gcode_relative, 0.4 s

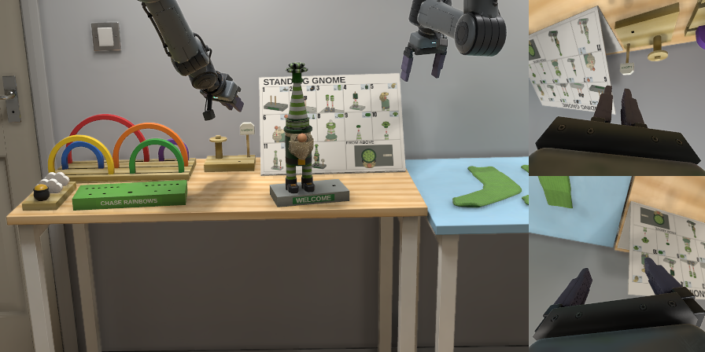R 335 -301 273, 31 0 -95, 0 100 0, 94. L 478 218 214, 55 -61 -57, 78 61 9, 20. Base. Camera -1465 908 614, 89 -35 -29, -38 -93 -3

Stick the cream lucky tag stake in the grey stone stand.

T2 G91 G1 X37.4 Y-30.5 Z-63.2 A-4.6 B-0.3 C15.9 S19.5
